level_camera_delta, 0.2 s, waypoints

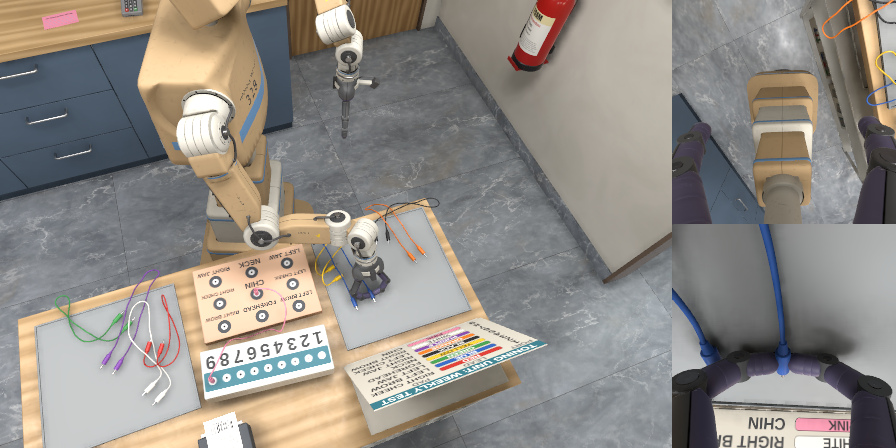R 150 1305 473, 18 91 -39, 92 -1 40, 6, tips 0 -12 128, 0 11 129. L 61 1044 932, 0 100 0, -1 0 -100, 126, tips 0 75 146, 0 -74 147. Base. Camera 1310, 3 88 48, 100 -3 0

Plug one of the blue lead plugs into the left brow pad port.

R500491500500500501494t500512494i500480487 L501500500 B500500501
